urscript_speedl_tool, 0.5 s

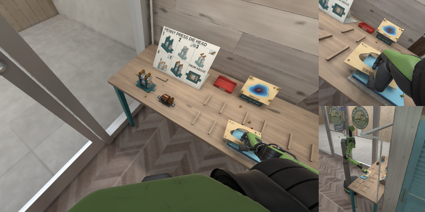R 436 732 219, -15 99 6, 47 1 88, 10, tips 17 29 106, 18 64 108, 6 45 63, -10 43 55. Base. Head -8 58. Camera 782, 0 85 53, 100 0 0

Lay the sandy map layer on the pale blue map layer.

speedl(in_tool([-0.046, -0.023, -0.005, 0.08, -0.03, 0.16]), a=5)
rq_move(255)
set_thumb([0.000, 0.000, 0.000])
set_index([0.000, 0.000, 0.000])
set_middle([0.000, 0.000, 0.000])
set_ring([0.000, 0.000, 0.000])
set_base([0.000, 0.000, -0.002])
set_head([0.00, 0.00])
